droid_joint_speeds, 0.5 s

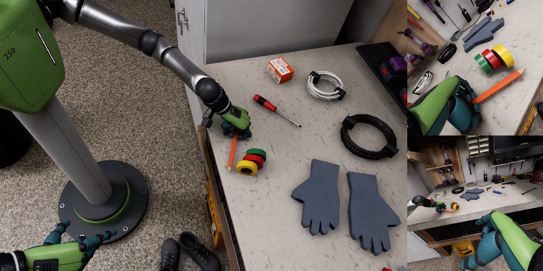R joints 17 58 17 101 98 -84 23, 481 -379 223, -6 71 -71, 100 9 0, 62, tips 15 -6 124, 15 99 126, 6 44 74, -10 40 66, -22 39 60. L joints 59 14 -55 66 26 -72 45, 720 87 7, 1 -1 -100, -100 -6 -1, 3, tips 17 -34 106, 18 -58 108, 6 -45 63, -10 -41 56, -22 -41 51. Camera 762 -487 864, -15 53 -83, 96 28 1

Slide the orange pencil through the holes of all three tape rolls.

[0.00, 0.00, 0.00, 0.00, 0.00, 0.00, 0.00, 0.35, 0.000, 0.000, 0.000, 0.000, 0.000, 0.000, 0.000, 0.000, 0.000, 0.000, 0.000, 0.000, 0.000, 0.000, 0.000, 0.02, 0.30, 0.11, 0.01, 0.36, 0.18, -0.44, 1.00, 0.000, 0.000, 0.000, 0.000, 0.000, 0.000, 0.000, 0.000, 0.000, 0.001, -0.003, -0.001, 0.000, 0.000, 0.000]
